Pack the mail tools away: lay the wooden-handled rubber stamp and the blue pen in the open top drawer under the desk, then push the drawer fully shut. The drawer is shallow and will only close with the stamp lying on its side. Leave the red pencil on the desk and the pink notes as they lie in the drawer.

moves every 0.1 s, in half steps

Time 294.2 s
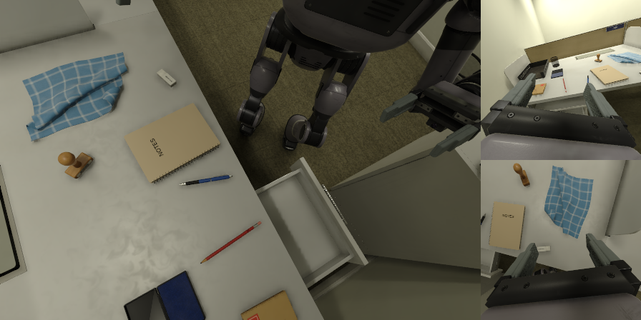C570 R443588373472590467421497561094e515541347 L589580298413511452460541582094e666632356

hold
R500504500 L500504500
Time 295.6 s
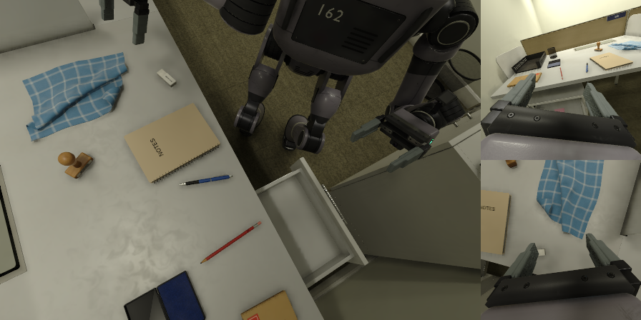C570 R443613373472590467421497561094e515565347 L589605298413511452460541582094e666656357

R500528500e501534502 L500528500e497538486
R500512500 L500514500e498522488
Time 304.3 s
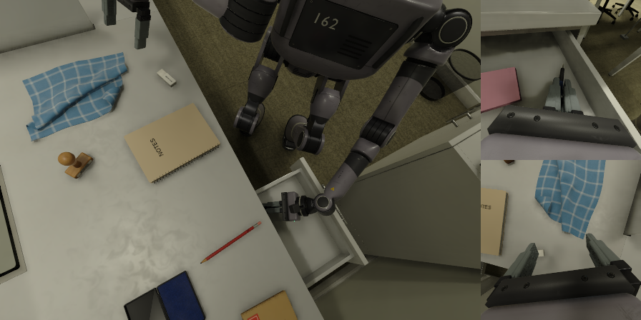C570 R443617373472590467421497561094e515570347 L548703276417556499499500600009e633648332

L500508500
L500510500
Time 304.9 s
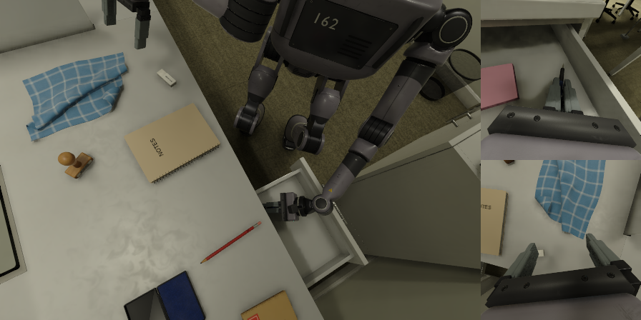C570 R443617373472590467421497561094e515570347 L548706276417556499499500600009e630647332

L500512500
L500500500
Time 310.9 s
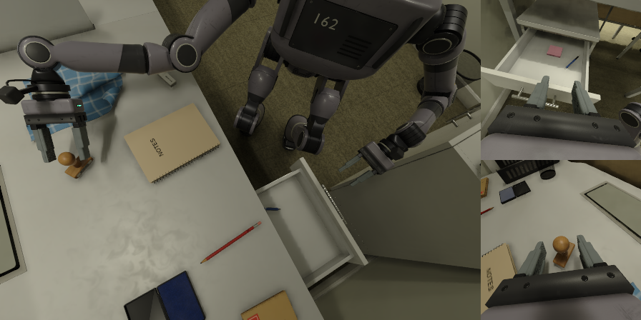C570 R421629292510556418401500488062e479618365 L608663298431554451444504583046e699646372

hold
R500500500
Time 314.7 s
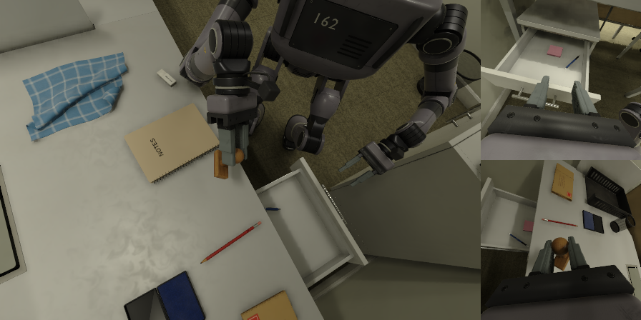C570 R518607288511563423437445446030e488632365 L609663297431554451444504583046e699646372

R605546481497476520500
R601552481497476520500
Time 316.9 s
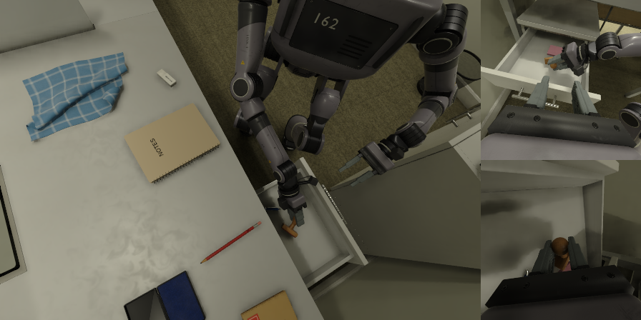C570 R581699264538563433530423444030e526642361 L609663297431554451444504583046e699646372

hold
hold
hold
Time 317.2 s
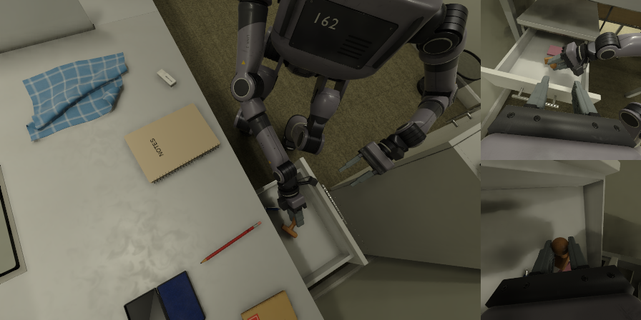C570 R581699263538563433531423444030e526642360 L609663297431554451444504583046e699646372

hold
Re492492493
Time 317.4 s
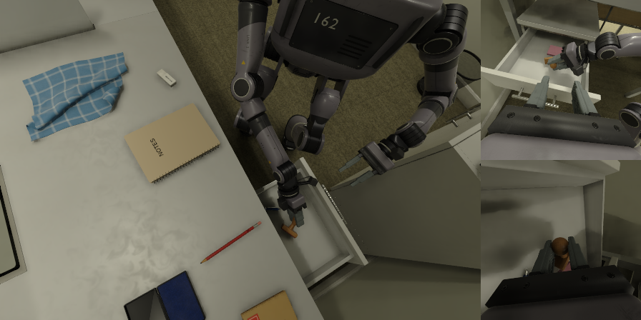C570 R581699263538564433531423444030e526642360 L609663297431554451444504583046e699646372

Re486486487
Re488482486
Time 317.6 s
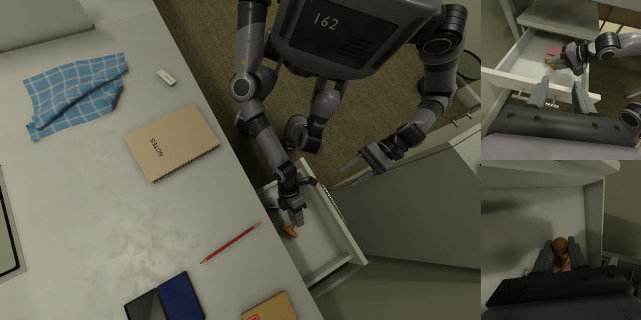C570 R581699263538563433531423444030e525640359 L609663297431554451444504583046e699646372

Re491482487
R498502501
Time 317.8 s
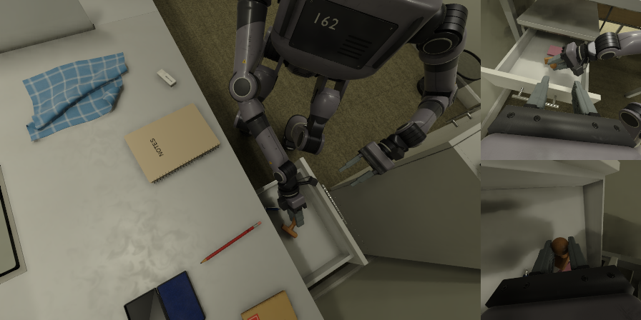C570 R581699263538563433531423444030e524639358 L609663297431554451444504583046e699646372

R498508501
R500510500
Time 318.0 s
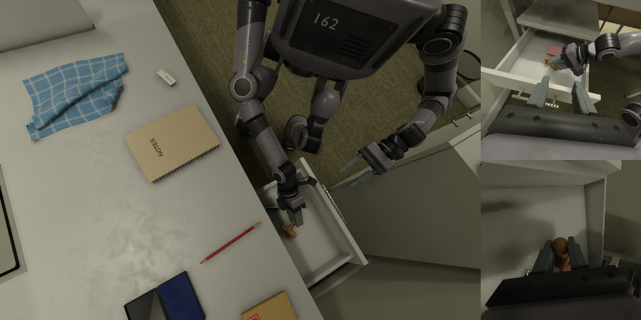C570 R581700264538564433531423444030e524638357 L609663297431554451444504583046e699646372

R502510499
R500510500
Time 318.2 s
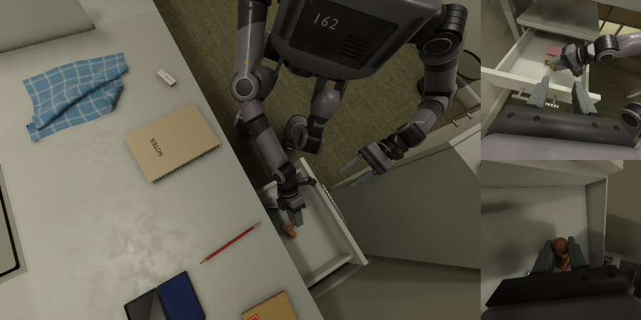C570 R581701263538563433530423444030e525638357 L609663297431554451444504583046e699646372

R500512500
R500500500
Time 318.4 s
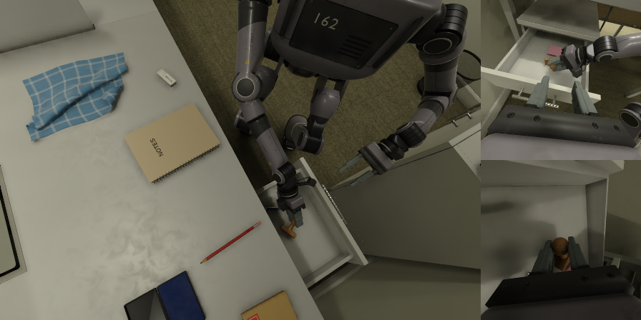C570 R581701263538563432531422445030e526638357 L609663298431554451444504583046e699646372

hold
hold
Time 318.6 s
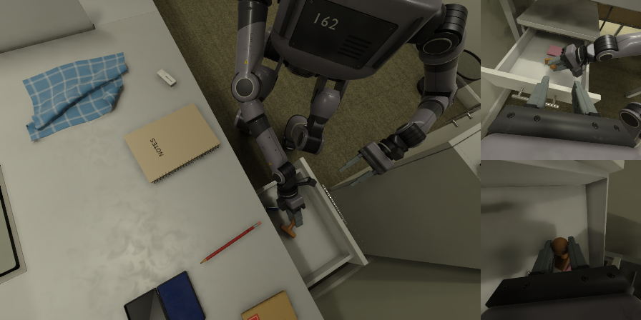C570 R581701263538564433531423444030e525638357 L609663297431554451444504583046e699646372

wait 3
R500500500500500500516 L500500500500500500524
hold
hold
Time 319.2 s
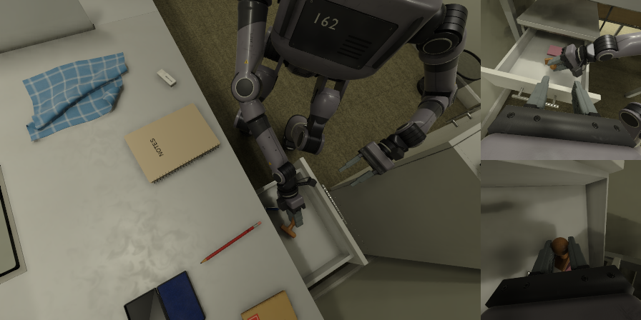C570 R581701263538564433531423444030e525638357 L609663297431554451444504583046e699646372

hold
hold
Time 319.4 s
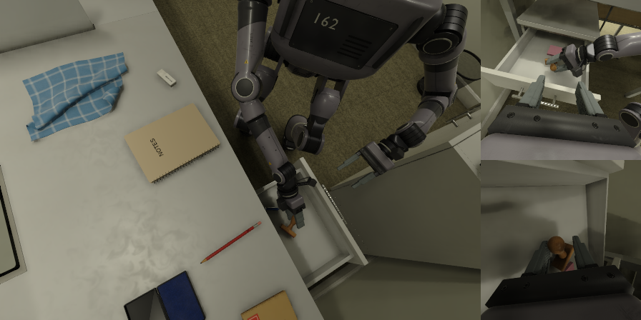C570 R581701263538564433531423444046e525638357 L609663297431554451444504583070e699646372

hold
hold
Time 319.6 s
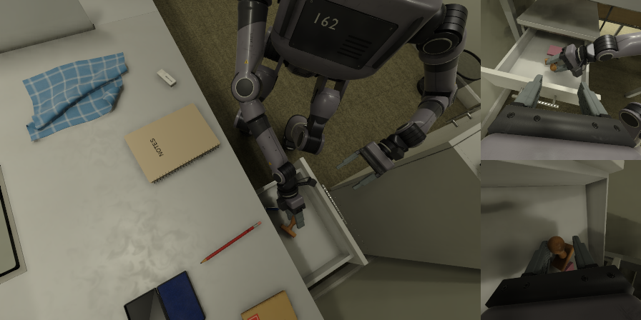C570 R581701263538564433531423444046e525638357 L609663297431554451444504583070e699646372

R497486511498504501500 L503516501502498499500
R492464523496510500500 L506540503504496498500
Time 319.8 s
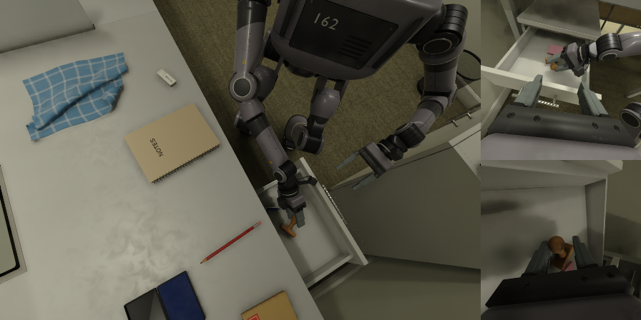C570 R581699265537563432530423444046e524639358 L609666298432555451444504582070e698646373

R480446535493520499500 L510566502506494494500
R471436547490528498500 L516586496508490494500
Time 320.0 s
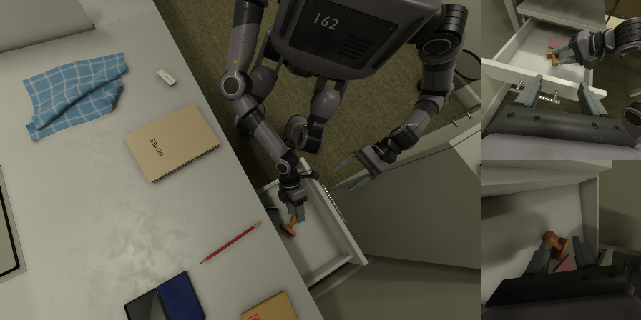C570 R579693269531561427525421444046e518643362 L610673297434557451442503581070e697648375

R461434559487534498500 L517592489510488493500
R453436565486536499500 L516584487510490493500
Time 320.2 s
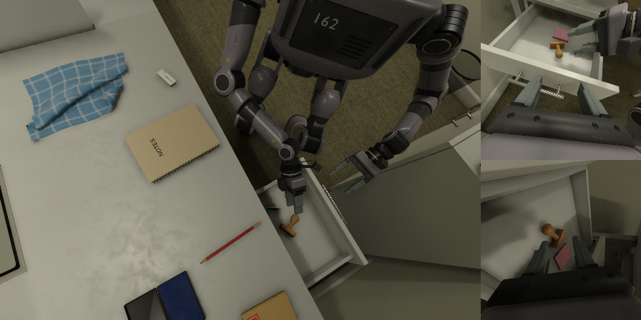C570 R574686276523557421517418446046e512649369 L612683296438560450438501579070e695650377

R449440570487536500500e469540566 L512566485507492496500
R446442574489534501500e470530559 L507552487505494497500
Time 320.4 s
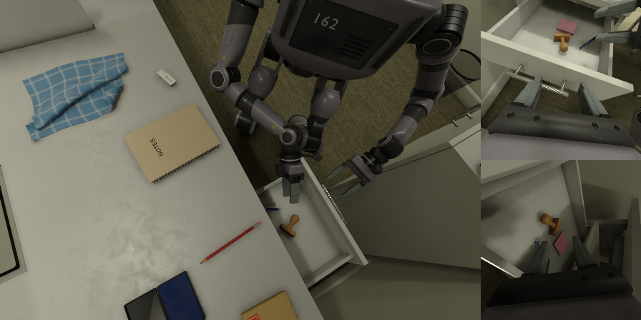C570 R568679283512553416510415448046e509654377 L613689295440562450436500577070e693651377

R445442576493530499500e471524556 L504532491504496498500
R444444577495528498500e473520552
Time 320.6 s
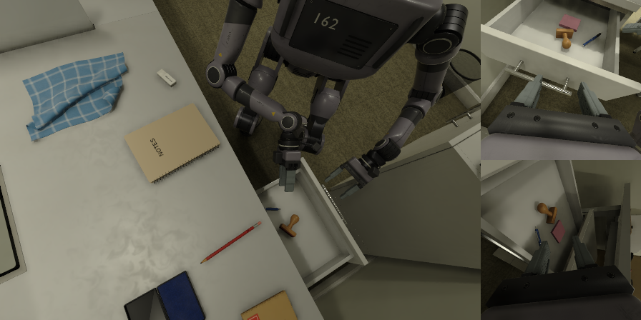C570 R564675289506551414505414449046e506656382 L613692294441563450436500576070e692652377

R448444573496524500500e474514545
R455450565496518502500e478510536 L500500500
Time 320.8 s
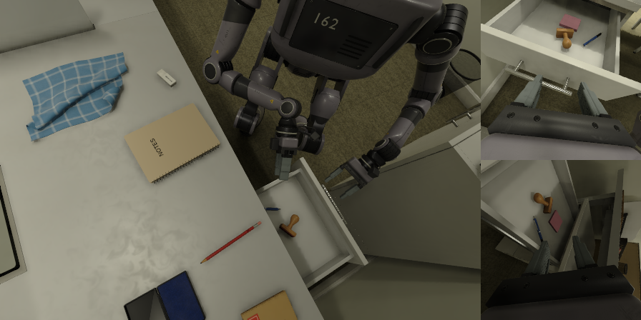C570 R558668297498550413500413450046e503658387 L613692294441563450435500576070e692652377

R464460551498514501500e483506527
R473470539498510501500
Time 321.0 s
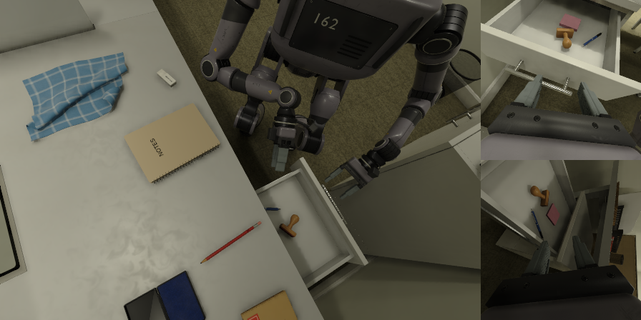C570 R554664302494549413498413451046e501658390 L613692294441563450435500576070e692653377

R484482525501506502500
R494494510501502502500
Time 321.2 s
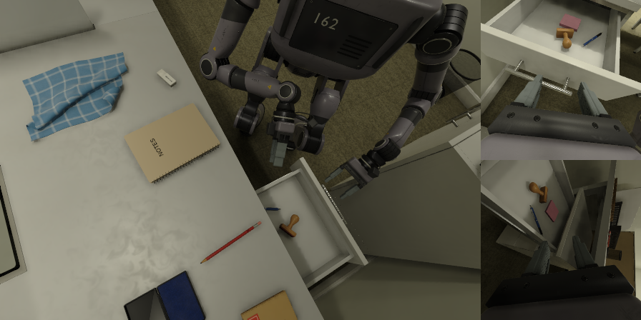C570 R552661306491549413497413452046e500658392 L613692294441563450435500576070e692653377

hold
hold
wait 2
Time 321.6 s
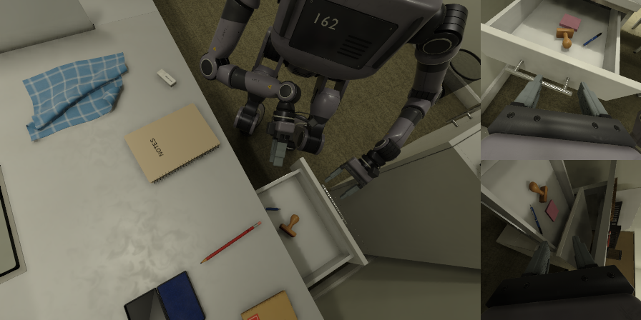C570 R552661306491548413497412452046e500659392 L613692294441563450435500576070e692653377

L488508495
L477514487
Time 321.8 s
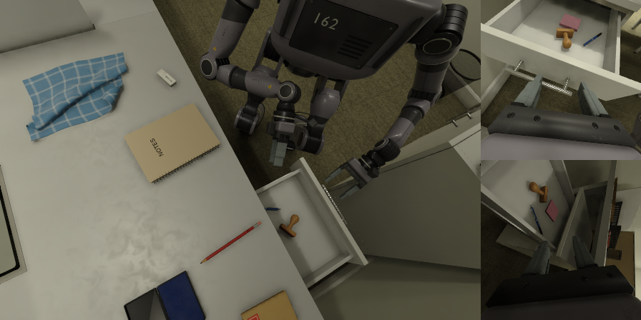C570 R552661306491548413497413452046e500659392 L613692294441563450435500576070e691653377

L467512481
L460508480
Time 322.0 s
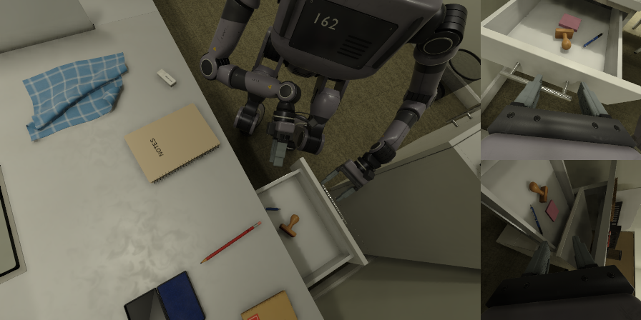C570 R552661306491548413497413452046e500659392 L609694292441563450435500576070e688655375

L451502476
L441502470
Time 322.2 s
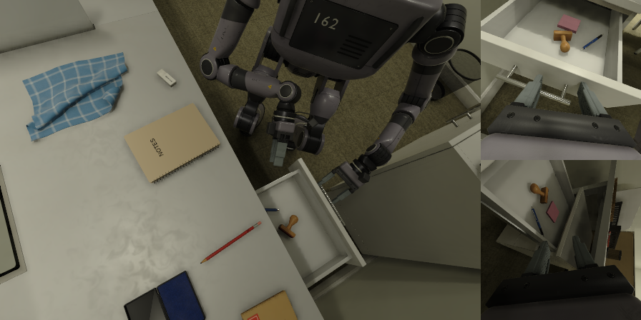C570 R552661306491548413497413452046e500658392 L605694289441563450435500576069e683658372

L426502462
L413502455
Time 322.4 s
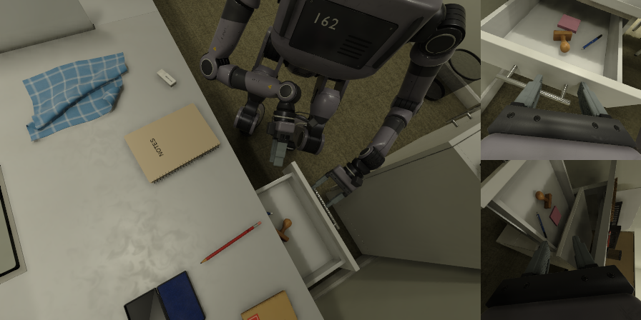C570 R552661306491548413497413452046e500658392 L600694287441563450435500576069e676661368

L404502451
L403500449
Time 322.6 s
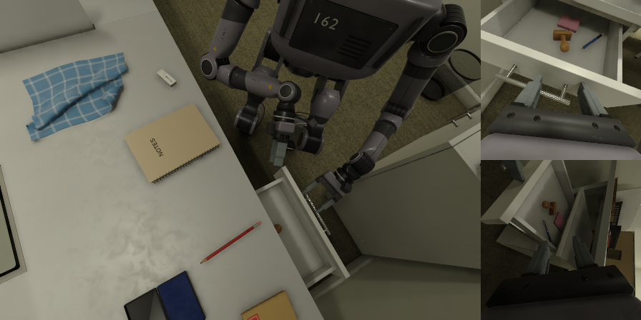C570 R552661306491548413497413452046e500659392 L588694280441563450435500576069e667663363

L403500449
L404500451
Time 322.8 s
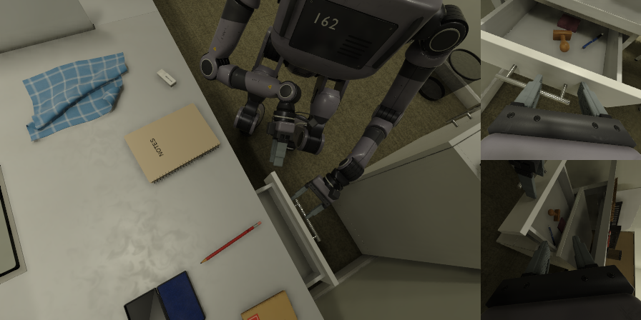C570 R552661306491548413497413452046e500659392 L578694275441563450435500576070e657663357

L406500450500500500500
L403500449
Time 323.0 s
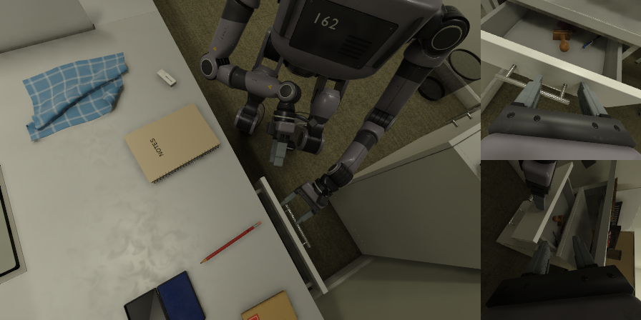C570 R552661306491548413497413452046e500659392 L568694270441564450435500576070e647662351

L409500453
L416500456
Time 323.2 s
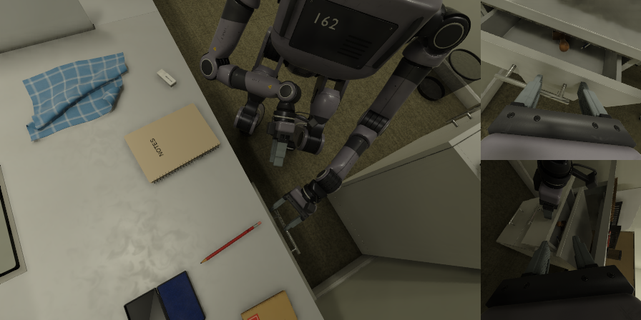C570 R552661306491548413497413452046e500659392 L558694265441564450435500576069e638659346

L430500462
L443500469
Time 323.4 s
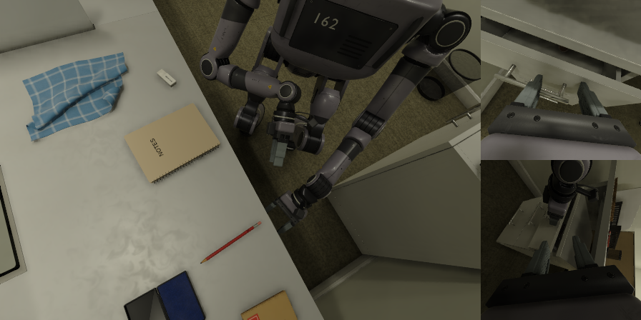C570 R552661306491548413497413452046e500659392 L550694260441564450435500576069e630655341

L458500477
L471500484
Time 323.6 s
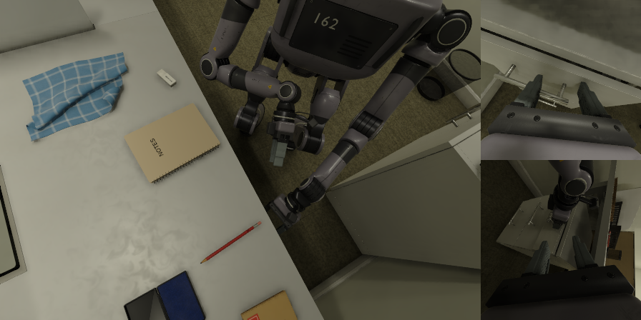C570 R552661306491548413497413452046e500659392 L545694258441563450435500576070e625651339

L486500491
hold
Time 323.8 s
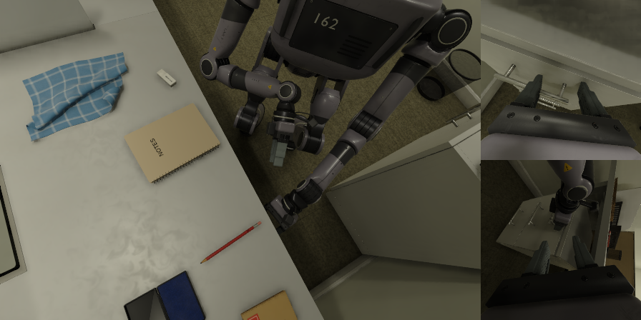C570 R552661306491548413497413452046e500659392 L544695257441563450435500576070e623650338

L500500500
hold
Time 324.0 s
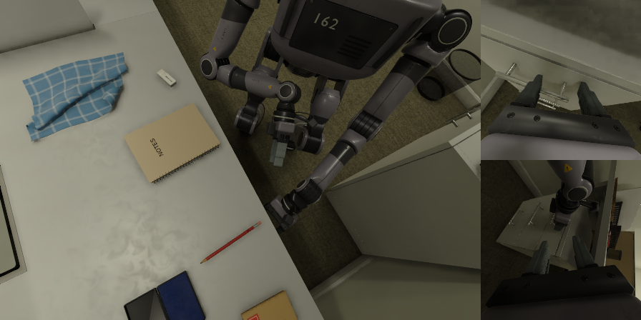C570 R552661306491548413497413452046e500659392 L543694257441563450435500576070e623649338

hold
hold
L499500498
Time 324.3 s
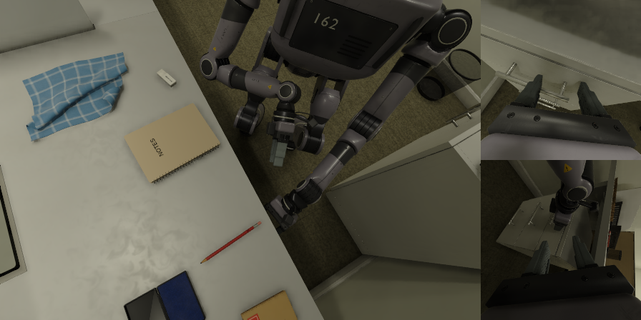C570 R552661306491548413497413452046e500659392 L543695257441563450435500576070e623650338

L496500497
L492498497
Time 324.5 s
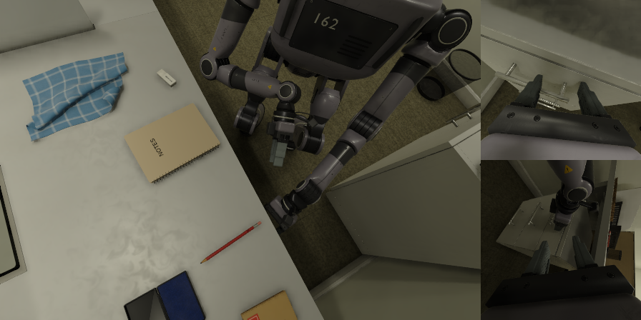C570 R552661306491548413497413452046e500659392 L543695257441563450435500576070e623649337

L491500496
L490500494e495486487
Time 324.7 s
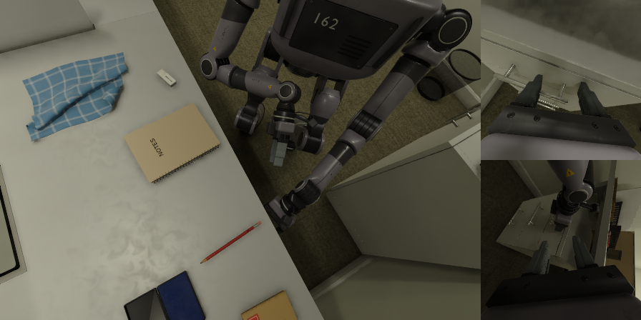C570 R552661306491548413497413452046e500659392 L542694256441563450435500576069e622648337

L490500494e496484484
L500500500e497502504
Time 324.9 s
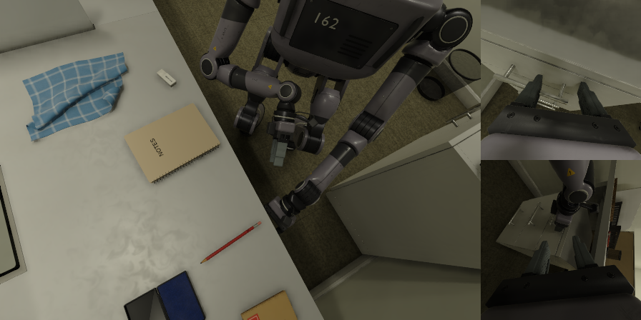C570 R552661306491548413497412452046e500658392 L542694256441564450436500577069e623647335

Le494506510
hold
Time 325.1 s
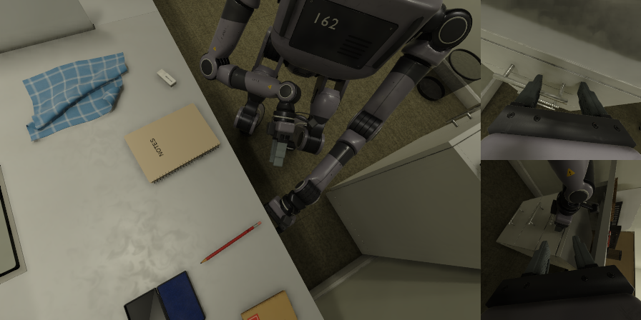C570 R552661306491548413497413452046e500658392 L542694256441563450436500577070e622648337

L501500497
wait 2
L529498512500498500524
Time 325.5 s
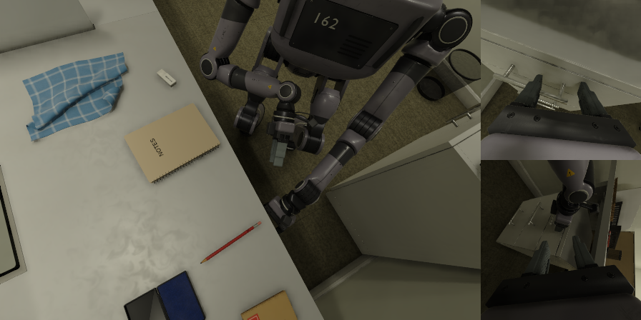C570 R552661306491548413497413452046e500658392 L542694256441563450436500576070e622648337

L559494526
L585492541
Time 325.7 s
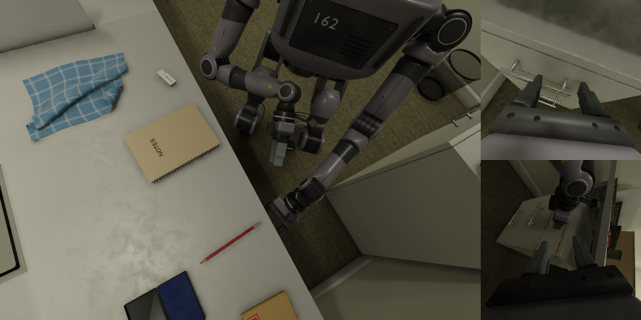C570 R552661306491548413497413452046e500658392 L548694259441563450435500576070e628653340

L588488546
L591490547
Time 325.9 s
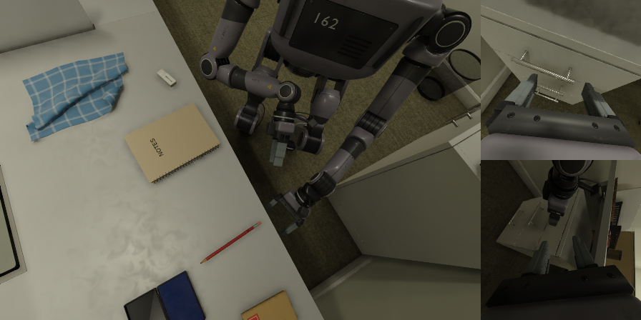C570 R552661306491548413497413452046e500658392 L554693262441563450435500576087e637658345

L578492540
L560494532
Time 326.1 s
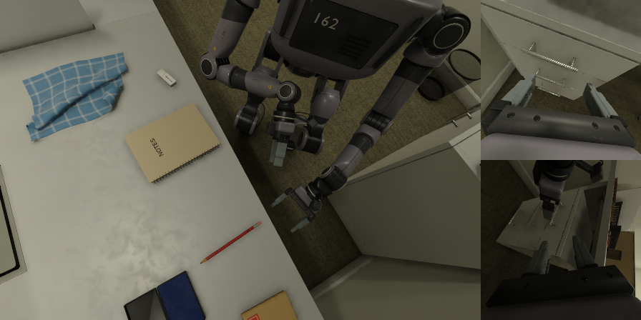C570 R552661306491548413497413452046e500658392 L563691267441563450435500576094e645661349

L544496524
L525498514
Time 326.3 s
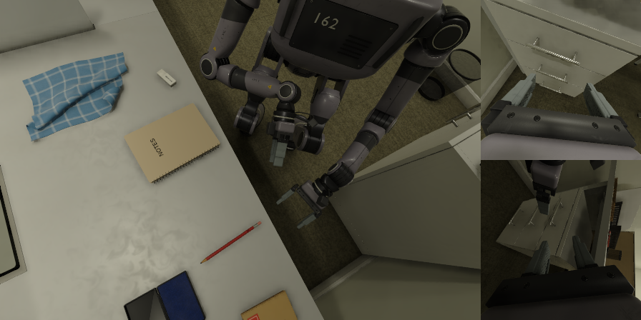C570 R552661306491548413497413452046e500658392 L570691271441563450435500576094e650662351

hold
hold
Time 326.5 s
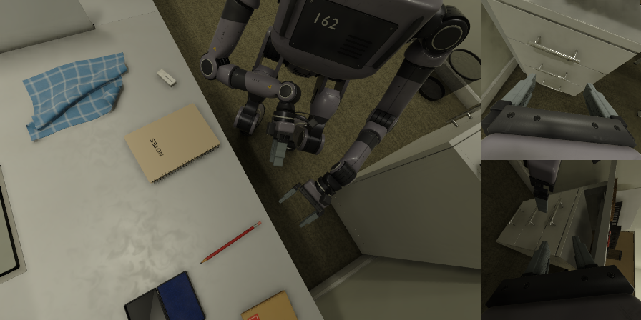C570 R552661306491548413497413452046e500658392 L571691271441563450435500576094e651662352

L500500500
hold
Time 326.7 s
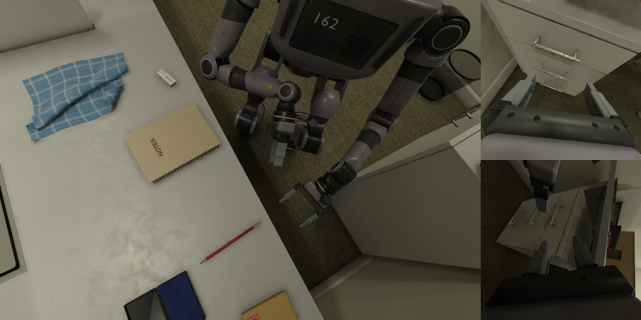C570 R552661306491548413497413452046e500658392 L571691271441563450435500576094e651662352

hold
hold
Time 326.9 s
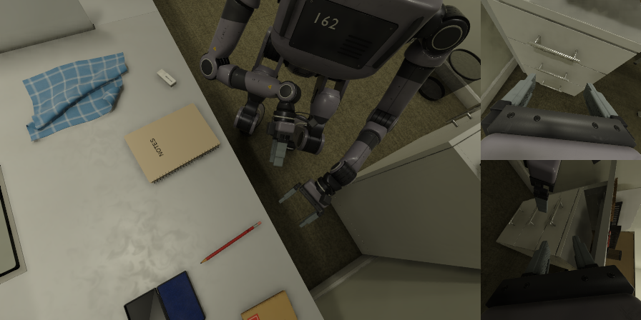C570 R552661306491548413497413452046e500658392 L571691271441563450435500576094e651662352

hold
hold
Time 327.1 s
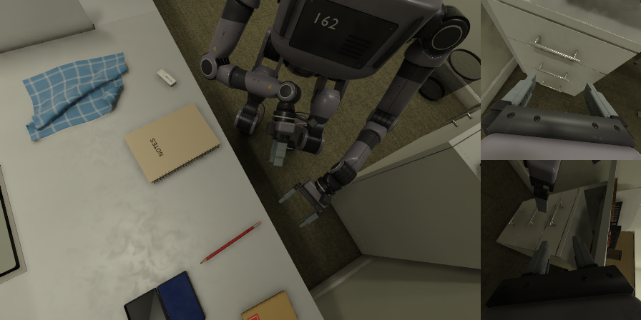C570 R552661306491548413497413452046e500658392 L571691271441563450435500576094e651662352

done
